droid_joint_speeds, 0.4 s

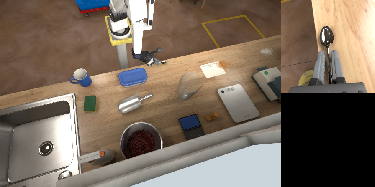R joints -13 37 145 110 51 -3, 347 196 19, 7 76 -65, 100 -9 0, 12. Camera 867 -86 768, -39 13 -91, 27 96 2

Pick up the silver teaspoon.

[0.00, 0.00, 0.00, 0.00, 0.00, 0.00, 0.96]
